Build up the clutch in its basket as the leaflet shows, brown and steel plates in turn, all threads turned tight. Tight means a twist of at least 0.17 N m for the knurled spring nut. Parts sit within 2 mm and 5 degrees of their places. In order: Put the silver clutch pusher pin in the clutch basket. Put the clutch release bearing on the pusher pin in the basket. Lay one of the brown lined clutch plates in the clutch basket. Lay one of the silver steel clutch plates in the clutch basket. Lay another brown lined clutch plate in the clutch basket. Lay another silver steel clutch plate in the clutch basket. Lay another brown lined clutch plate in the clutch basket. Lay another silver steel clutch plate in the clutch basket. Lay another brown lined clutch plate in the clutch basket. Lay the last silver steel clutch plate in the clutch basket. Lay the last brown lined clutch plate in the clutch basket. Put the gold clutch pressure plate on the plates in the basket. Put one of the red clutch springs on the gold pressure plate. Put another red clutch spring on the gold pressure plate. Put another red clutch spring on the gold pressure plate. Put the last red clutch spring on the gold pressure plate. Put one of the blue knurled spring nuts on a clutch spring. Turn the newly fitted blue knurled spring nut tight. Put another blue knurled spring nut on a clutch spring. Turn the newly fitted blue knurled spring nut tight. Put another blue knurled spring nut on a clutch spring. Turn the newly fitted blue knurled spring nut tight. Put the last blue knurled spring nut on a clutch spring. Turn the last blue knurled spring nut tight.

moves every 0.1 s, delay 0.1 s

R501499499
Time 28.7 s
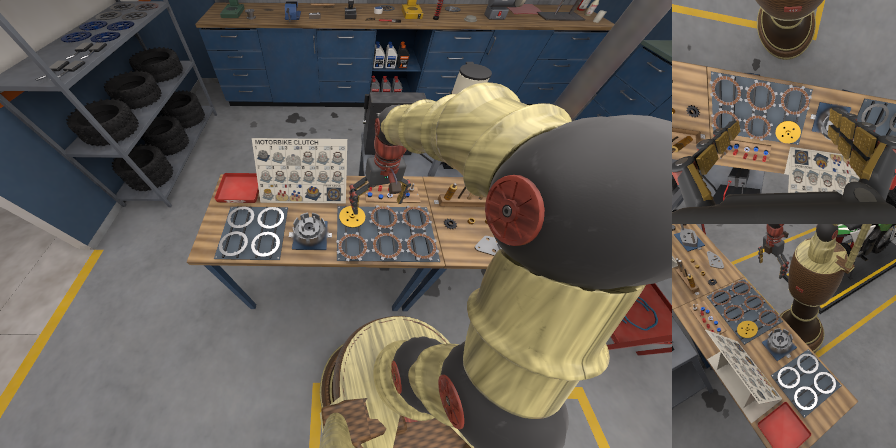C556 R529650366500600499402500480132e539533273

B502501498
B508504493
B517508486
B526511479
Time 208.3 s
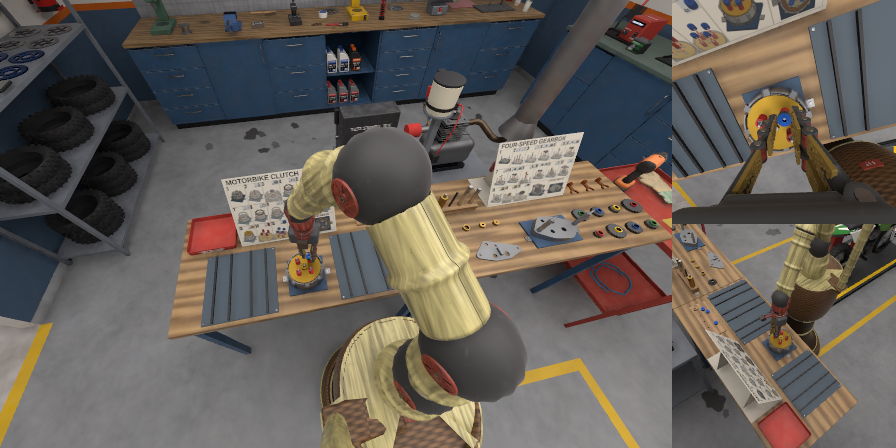C556 R473703350500600500599500489021e511551297

R501498499500557500500
R501498499500558500500
R501498499500559500500
R501498499500559501500
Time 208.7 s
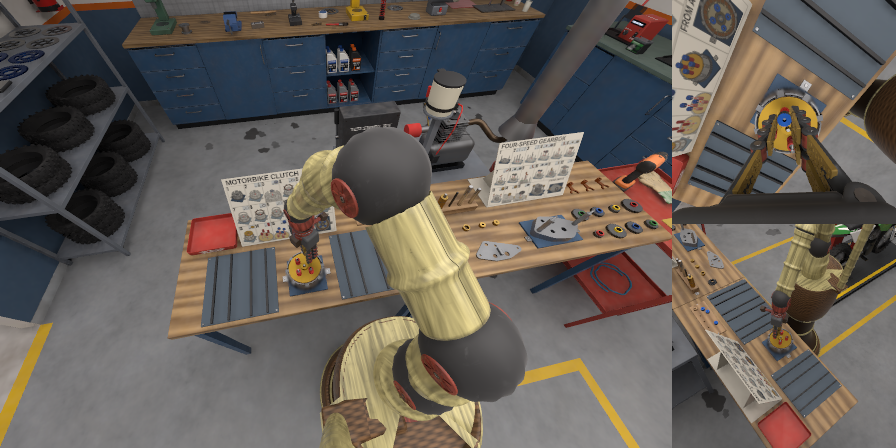C556 R473703350500600500563500423021e511551297

R501498499500558501500
R501498499500558501500
R501498499500558501500
R501498499500558501500
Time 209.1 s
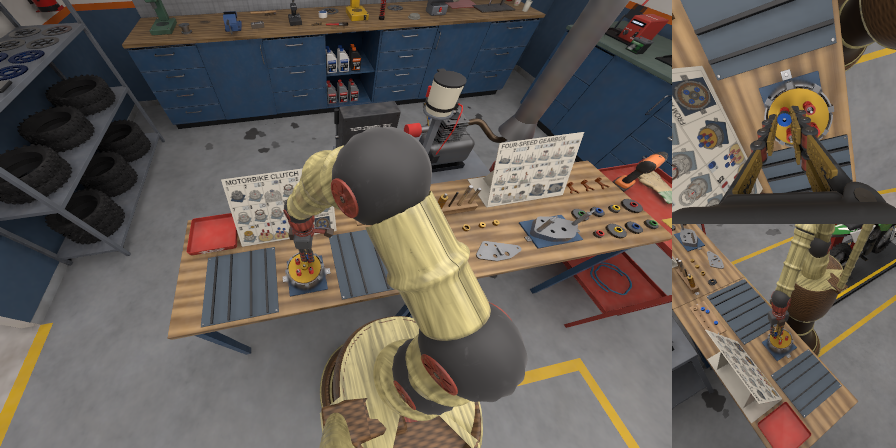C556 R473703350500600500485500401021e511551297

R501498499500559501500
R501498498499559501500
R501498498499558501500
R501498498500558501500
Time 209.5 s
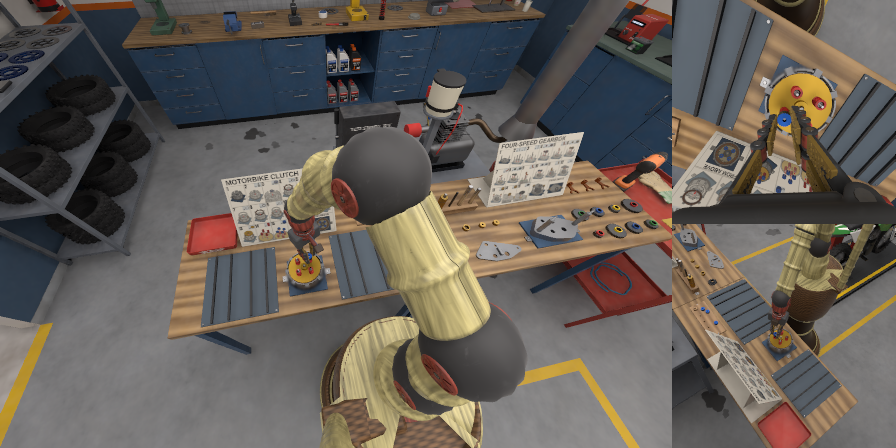C556 R473703350500600500417500445021e511551297

R501498498500559501500
R500498498500559501500
R500498499499558501500
R500498499499558501500
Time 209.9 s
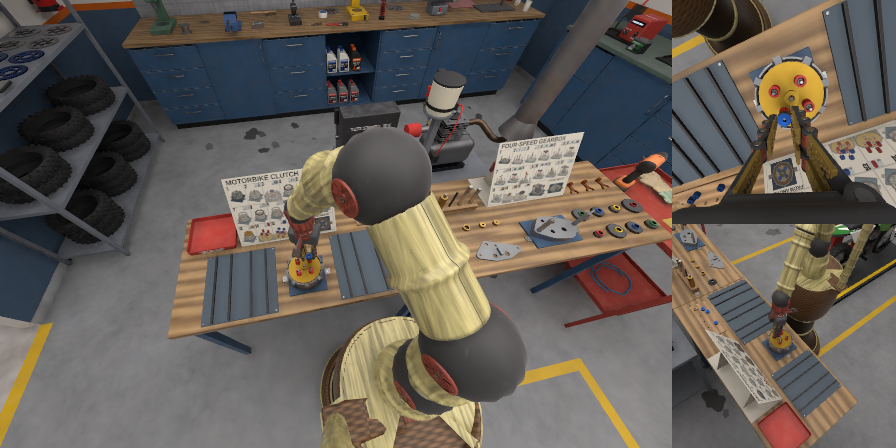C556 R473703350501600500403501525021e511551297

R500498499500558501500
R500498499500559501500
R500498499500559501500
R500498499500558501500
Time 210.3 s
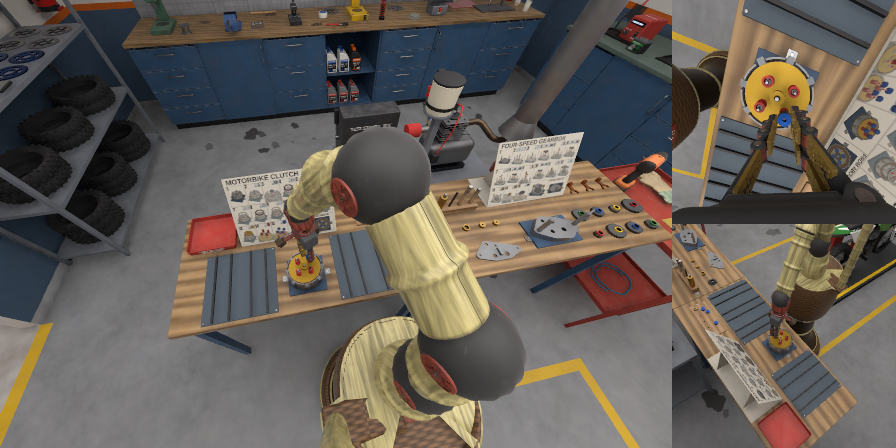C556 R473703350500600499453501588021e511551297

R500498499500558500500
R500498499500559500500
R500498499500559501500
R500498499500546501500
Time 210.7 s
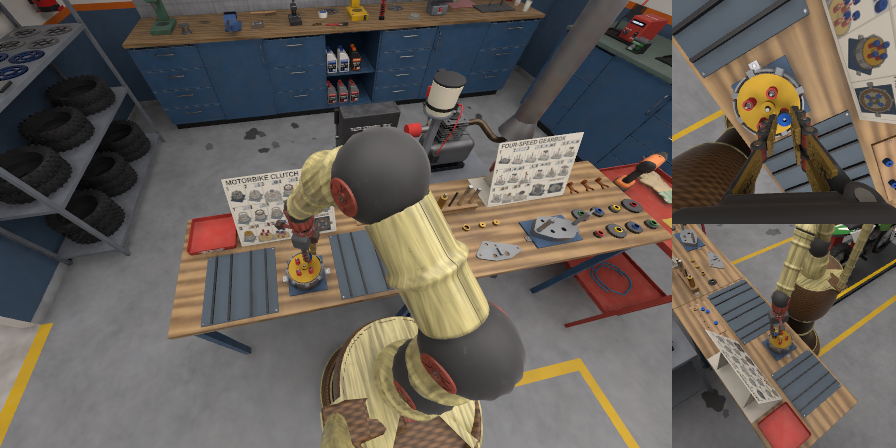C556 R473703350501600499534500594021e511551297

R501498499500523501500
R501498499500507500500
hold
hold
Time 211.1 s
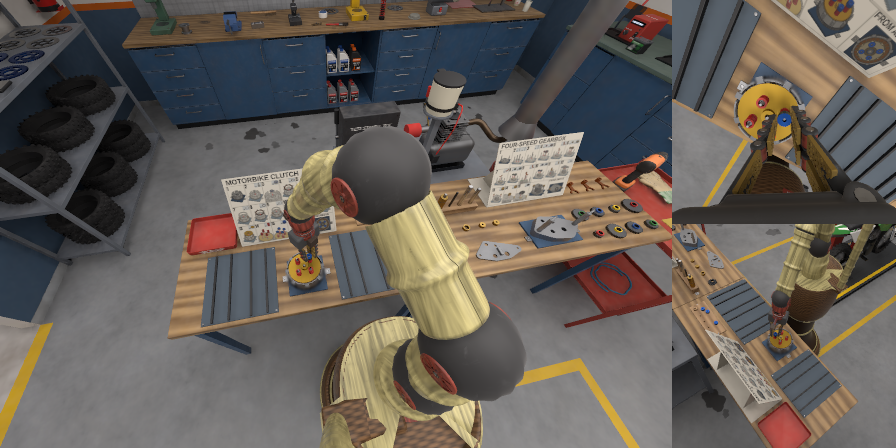C556 R473703350500600500569500572021e511551297

hold
R501498499500499500510
R501498499500499500506
hold
hold
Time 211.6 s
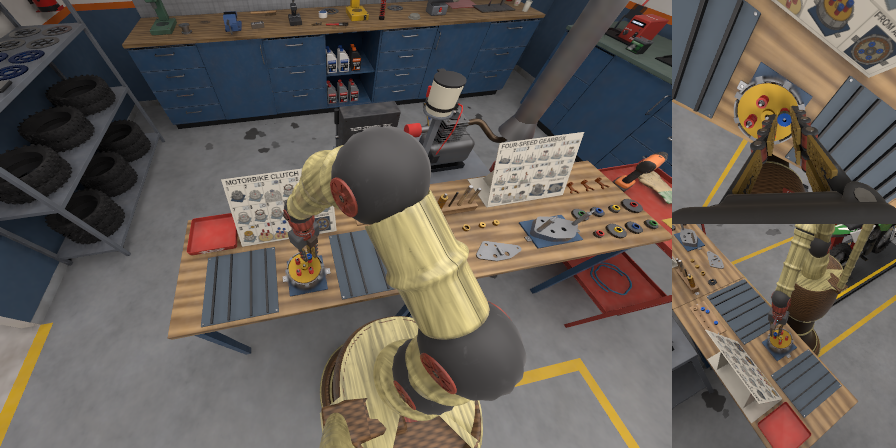C556 R473703350500600500569500572021e511551297

hold
hold
R501498500500488500500
R501498500500466500500
